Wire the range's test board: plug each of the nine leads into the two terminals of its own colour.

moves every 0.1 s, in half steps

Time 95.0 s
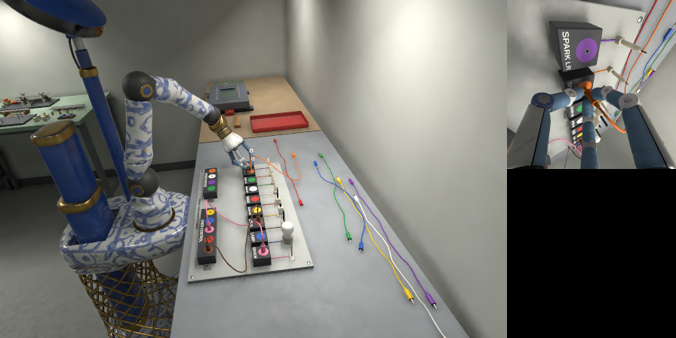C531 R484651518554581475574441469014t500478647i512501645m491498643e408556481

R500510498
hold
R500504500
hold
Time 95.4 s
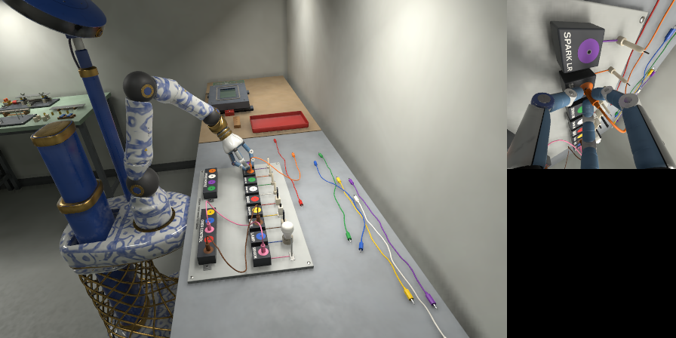C531 R484652518554581475574441469014t500478647i513501645m491499643e408556481

hold
Rt500503500i510506500m489506500
Ri510506498m490506499
Ri510506498m490506499
Rt500501500i505504500m490507501
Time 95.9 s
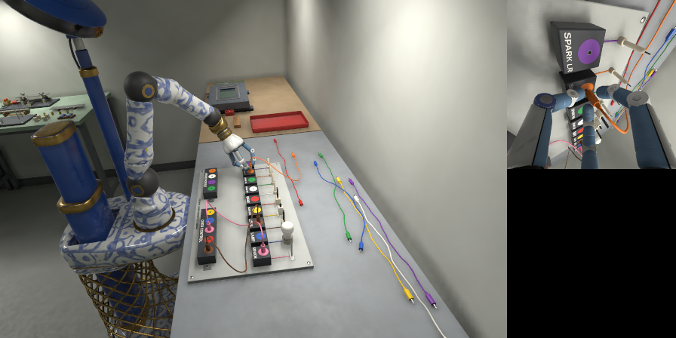C531 R484653518554581475574441469024t500480646i521507643m482504642e409556481

Ri499502503m498505503
Ri495501503m502503504
Rm505501503
Ri496500501
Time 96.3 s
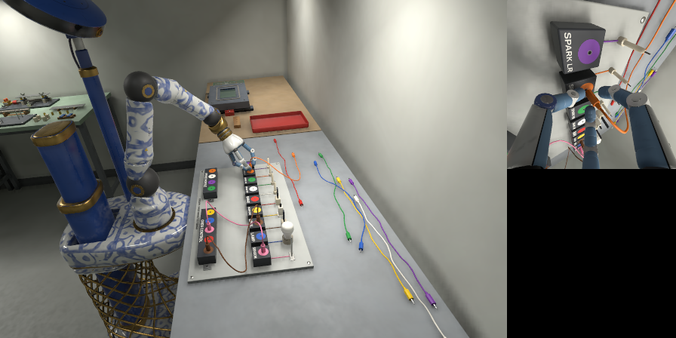C531 R484653518554581475574441469025t500481647i519509646m481509646e408556481

Rm502500500
hold
hold
R502494498506500512500
R504488498512500526500
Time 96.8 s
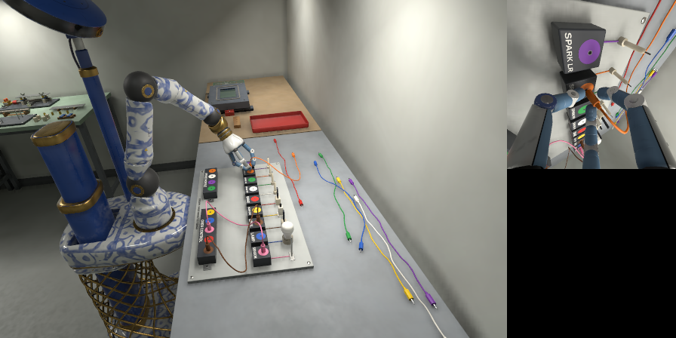C531 R484653518551583476576444468023t500481647i517509647m483509646e408556480

R508482496518500540500
R510480498522500550500
R512480498526500552500
R510484498524500548500
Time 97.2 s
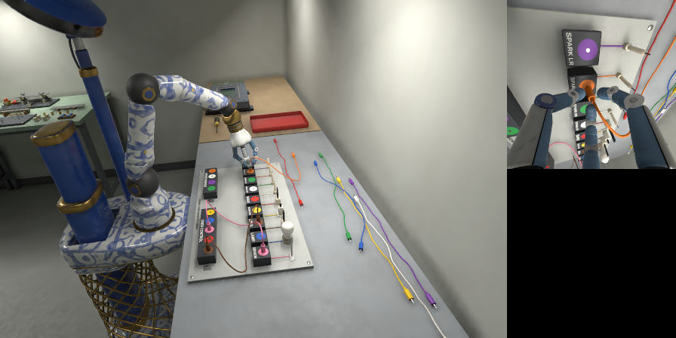C531 R485649518521597490589477462023t500481647i517509647m483509646e413557476

R508488498518500538500
R506492498512500528500e550520472
R504496498506502516500
hold
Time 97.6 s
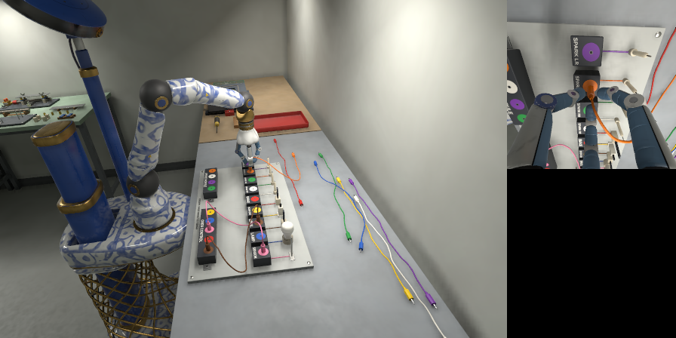C531 R486647517500600500592500461023t500481647i517509647m483509646e423561471

R500500500500500500500
hold
hold
R498500500t500503500i497499500m502500500
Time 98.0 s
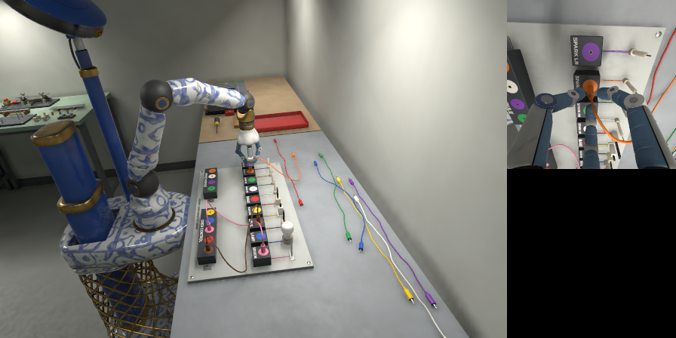C531 R486647517500600500592500461022t500481647i517509647m483509646e423561470

R496502500t500505500i496498500m504499500
Rt500505500i495498500m504498500
Rt500505500i495498500m504498500
Rt500505500i495498500m504498500
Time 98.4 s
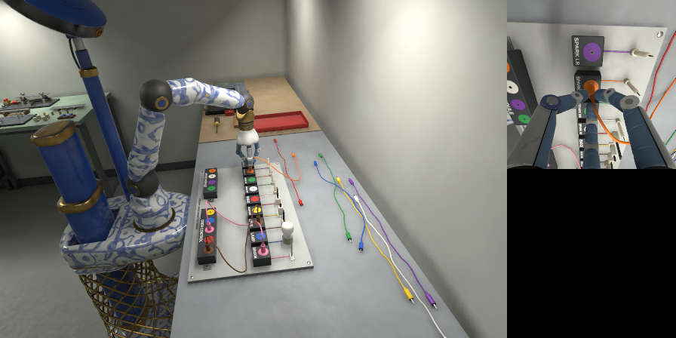C531 R485648517500600500592500461011t500487647i511507647m487507646e423560471

R500502500t500505500i495497500m504498500
R500510500t500505500i495497500m504498500
R500518500t500505500i495497500m504497500
R500522500t500501499i498499499m501499499
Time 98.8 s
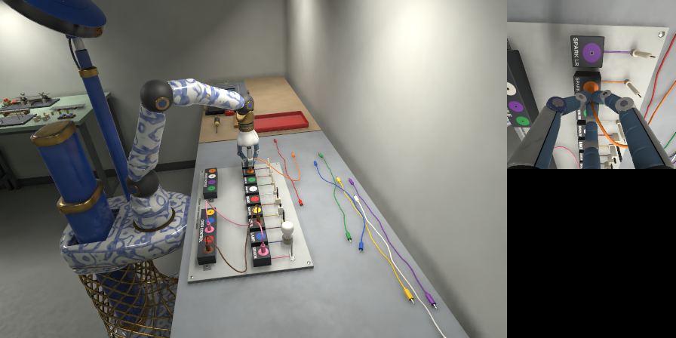C531 R485649518501600500592500461003t500492647i507505648m490506647e423561471

R500526498t500506497i491494495m509495496
R500524498t500507497
hold
R500518498m508496496
hold
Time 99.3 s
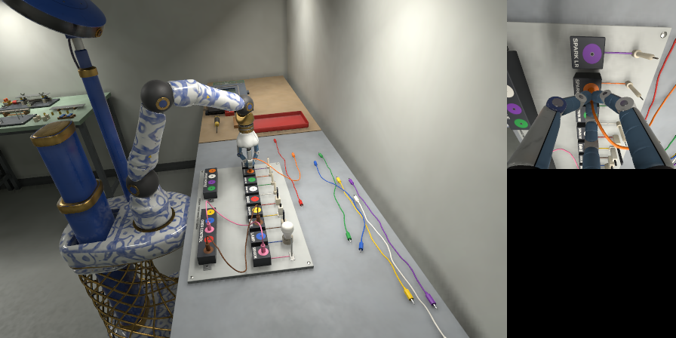C531 R485650518501600500592499461002t500492647i507504647m491505647e424561471

hold
R502508498t500505497i493496496m507496496
R500500496t500498498i500500498m501500498
R500498498t500491500i508504500m494504500
R500494498t500489500i510506500m492505500
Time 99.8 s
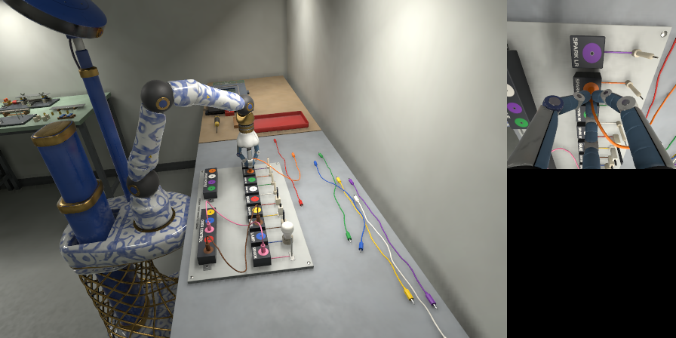C531 R485650518500600500592500461005t500490646i508504646m490505646e423561471

R502476500t500490501i510506501m492505501
R508458504502502502500t500495500i505504500
R526438516512510506500t500499500
R548430526522522512500
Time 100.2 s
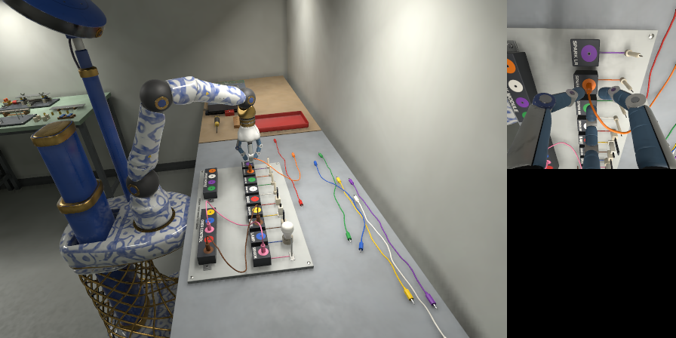C531 R486644518499600502591501459026t500479647i518510646m482510647e424561470

R576442540536538520500e580542478
R596464554546548526500e602562476
R602488556550556528500m501500500e602570480
R598504556550560528500
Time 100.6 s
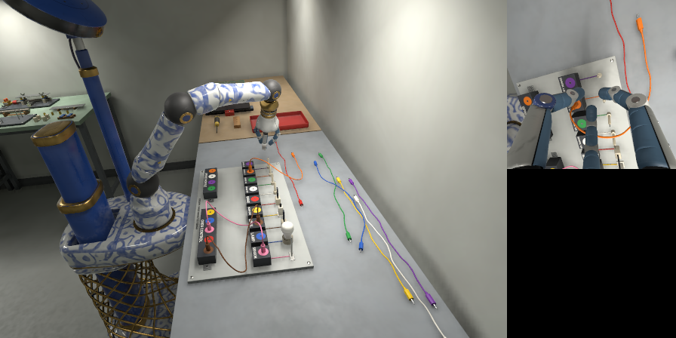C531 R505633529488593534571532437026t500479647i518511646m482511647e442572467

R592518554548564528500i500499500
R590530556546564530500
R584546558544566528500
R576560560540568526500
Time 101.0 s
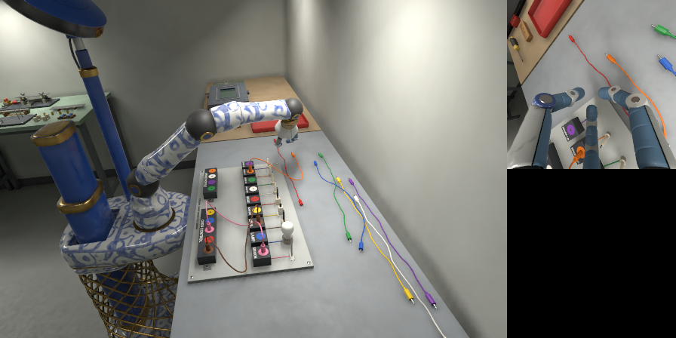C531 R521637540490577563534562429025t500479647i518510646m482511647e455585465

R558574554534562522500
R542582548528552518500
R522574534520536510500e520534480
R510556524512522506500e516528484
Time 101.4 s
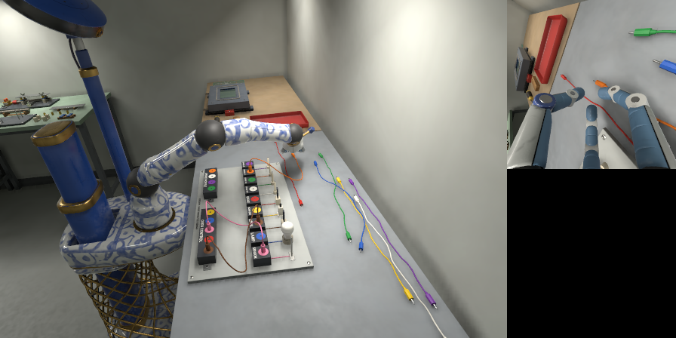C531 R533653553509560579495580440025t500479647i518510646m483511647e460593462

R504530510
R500512504
hold
R500500500
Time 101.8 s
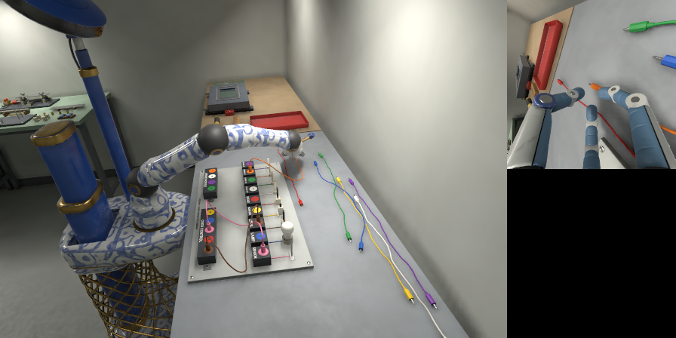C531 R534657554512559580491581442025t500479647i518510646m483511647e461595461

hold
Re494486516
Re488474534
R500500500e486470542
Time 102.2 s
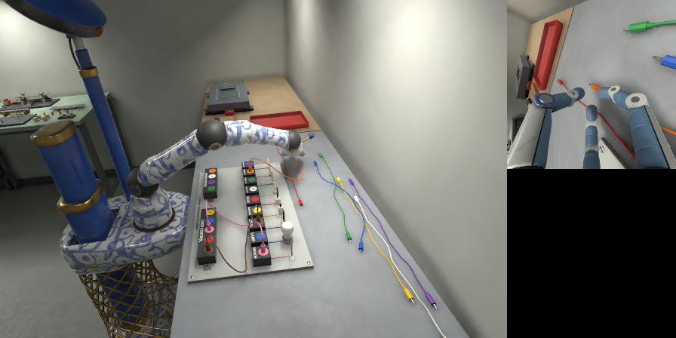C531 R534657554512559580491581442025t500479647i518510646m483511647e460592464

Re486474544
R500500498498502500500e486476548
R500500498e486478550
Re486482550
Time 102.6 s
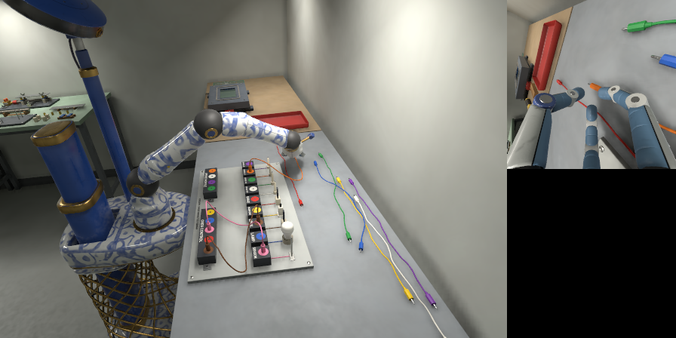C531 R534657554512559580491581442025t500479647i518510646m483511647e458587474

R502498498e492488538
Re496494518
hold
hold
hold
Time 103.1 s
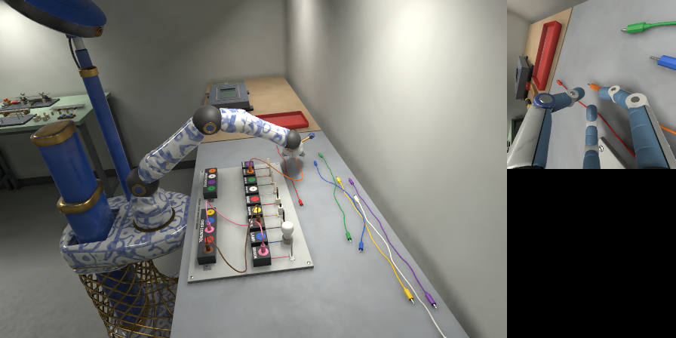C531 R534657554512559580491581442025t500479647i518510646m483511647e456586479

R502502518502496500500
R506506536502490500500
R506512544500486500500
R504518540500486500500
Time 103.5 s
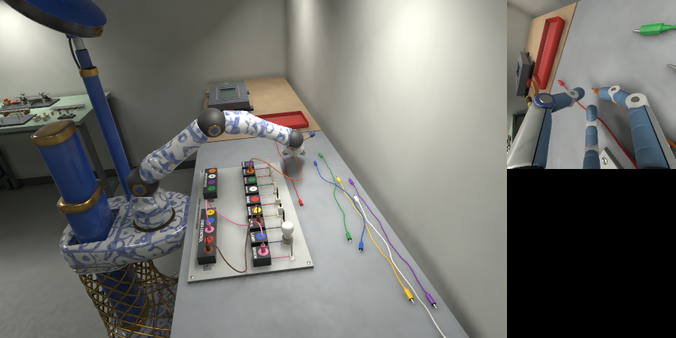C531 R535659560507559581495581442025t500479647i518510646m483511647e460590482

R502524526500490500500
R502530514500494500500
R500528504
R500528502
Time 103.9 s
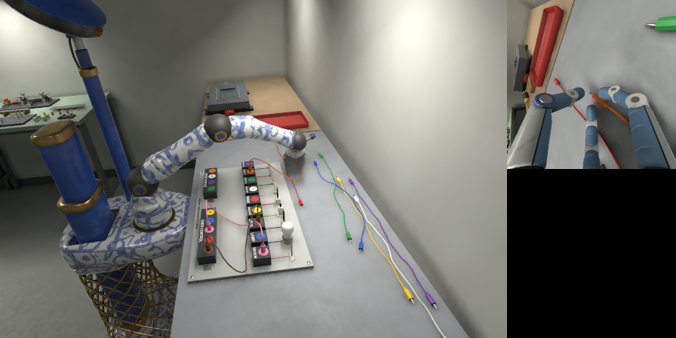C531 R535664564503559581498581441025t500479647i518510646m483511647e463596484

R500520500
R500516500
Ri500502501
R500510502500500500500i500504501m499504501
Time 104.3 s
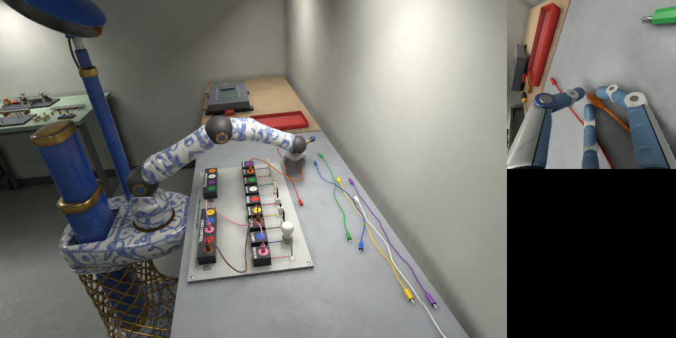C531 R535667563503558581498581442022t500479647i518506645m483506645e464597484

Ri500506502m499506502
Rm499507502
Rt500498500i488497500m511498500
Ri478493488m520493491
Rm517494492
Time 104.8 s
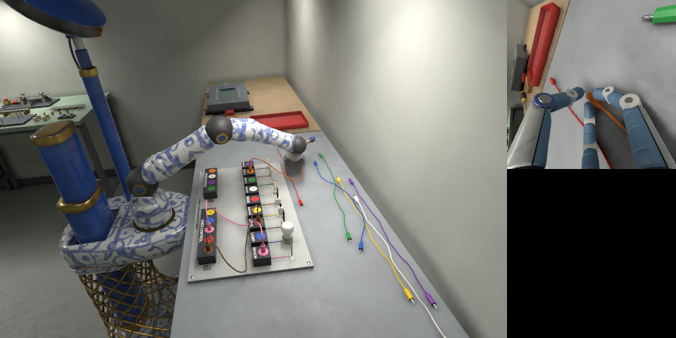C531 R535667563503558581498581442016t500478647i513503646m487503646e464597484

Ri485499490m513499494
Ri487501493m514502494
hold
hold
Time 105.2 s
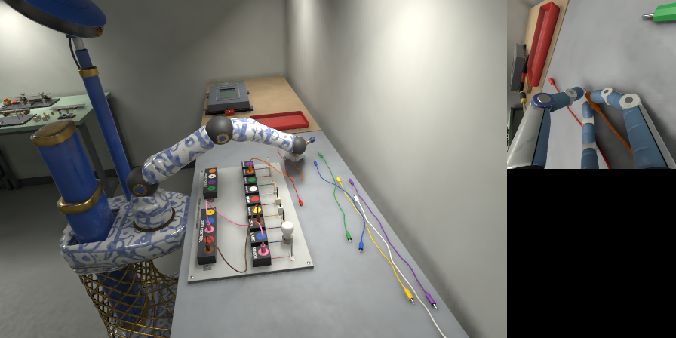C531 R535668564503558581498581442014t500478647i510501642m487501645e464598484

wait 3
Ri482496493m521496489
Rm522496488
hold
Ri482497491
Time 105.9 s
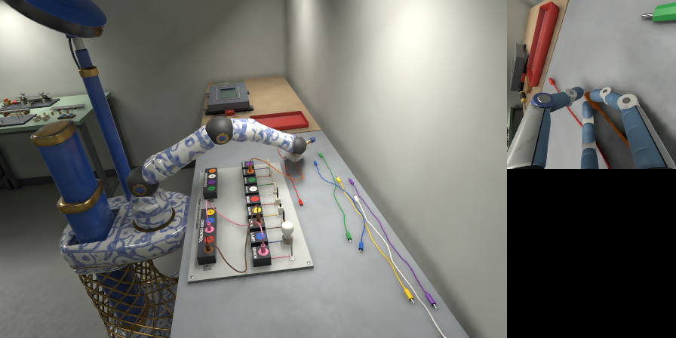C531 R535668564503559581498581441014t500478647i510500644m487500645e464598484

Rm521497489
hold
hold
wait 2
R492478496
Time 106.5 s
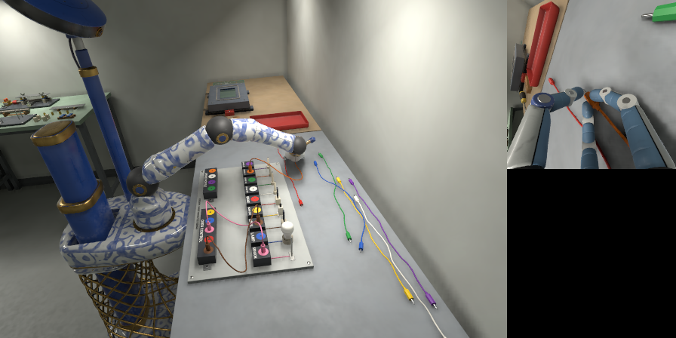C531 R535668564503559581498581441014t500478647i510500644m487500645e464598484

R484454492
R470422486494498498500
R460402482486494494500
R448386478480490492500
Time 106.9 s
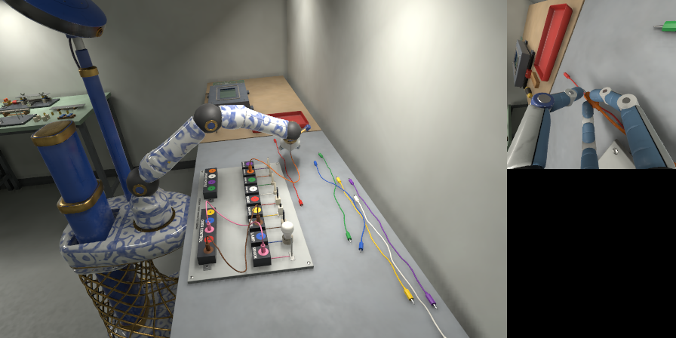C531 R528651560503563577502577437014t500478647i510500644m487500645e456586483

R440382476476488490500
R434382474472488488500
R428382472470488488500
R424386470466486488500
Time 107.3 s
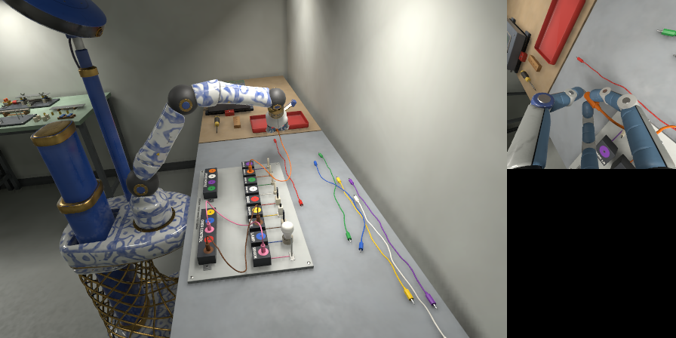C531 R514627554504577564514563423014t500478647i510500644m487500645e438569485

R422390468464484486500
R420392468464484486500
R416392466462484486500
R414396466460484486500
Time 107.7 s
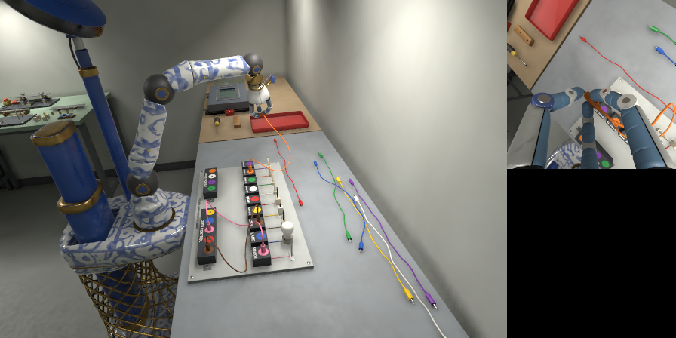C531 R497605547507590542528539412014t500478647i510500644m487500645e421560485

R412400466460484484500
R410402464460484484500
R406404462460484486500
R404410462460484486500
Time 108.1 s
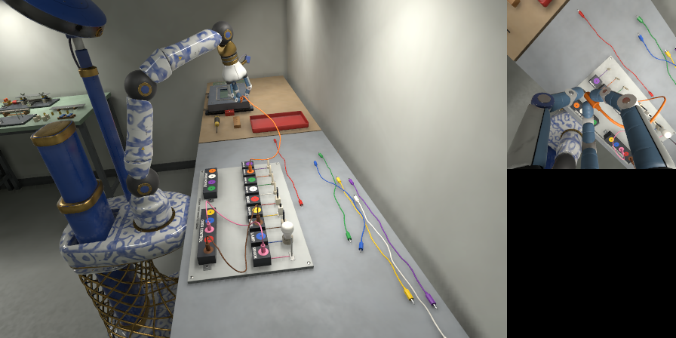C531 R478585538515597518541510409014t500478647i510500644m487500645e408556484

R400418460460484484500
R398428458460484484500
R396446458462484486500
R406482462468488490500
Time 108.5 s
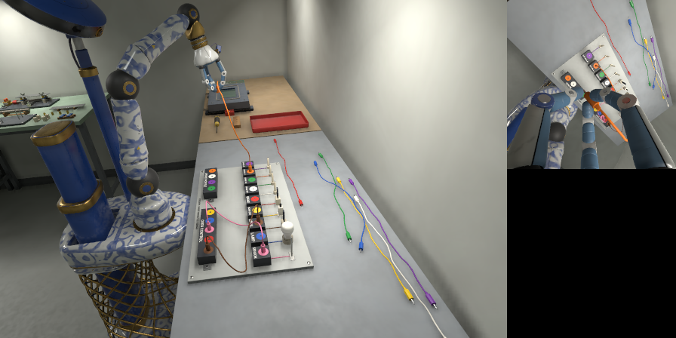C531 R460573530525597497550485415014t500477647i510500644m487500645e395554481

R420522466470490490500
R438568476470488490500
R454604486470488488500
R472626494470488488500
